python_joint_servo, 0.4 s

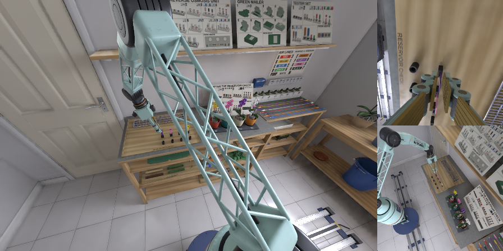R joints -24 47 92 -20 50 128, 805 241 98, 0 -29 -96, 100 1 -1, 11. Torso joints 155. Camera 63 190 744, 74 -18 -65, -24 -97 0
arm.servo_j([-0.413, 0.815, 1.607, -0.354, 0.877, 2.226])
arm.gripper.move(0.011)
torso.move(0.155)

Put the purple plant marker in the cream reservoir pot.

arm.servo_j([-0.413, 0.814, 1.609, -0.354, 0.874, 2.227])
arm.gripper.move(0.000)
